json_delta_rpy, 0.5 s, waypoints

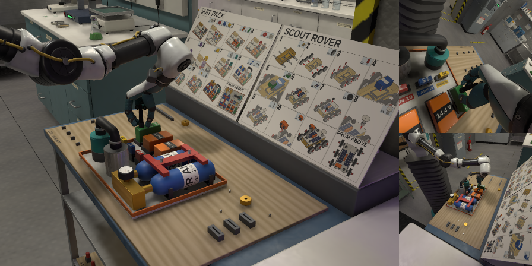R 515 -349 64, 0 0 -100, -10 100 0, 21, tips 15 28 124, 23 65 125, 6 65 125, -10 40 66, -22 39 59. Base. Camera -396 -997 535, 81 41 -42, 45 -89 0

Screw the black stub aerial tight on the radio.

{"arm": {"position": {"x": 0.1, "y": -0.4, "z": 0.0}, "rotation": {"roll": -0.3, "pitch": 0.3, "yaw": 0.0}, "grip": 0.14, "thumb": {"thumb_x": 0.0, "thumb_y": 4.0, "thumb_z": 0.0}, "index": {"index_x": 0.0, "index_y": -3.0, "index_z": 0.0}, "middle": {"middle_x": 0.0, "middle_y": -5.6, "middle_z": 0.0}, "ring": {"ring_x": 0.0, "ring_y": 0.0, "ring_z": -0.5}, "little": {"little_x": 0.4, "little_y": 0.1, "little_z": -0.2}}, "base": {"forward": -0.4, "left": -0.1, "turn_left": 0.0}}
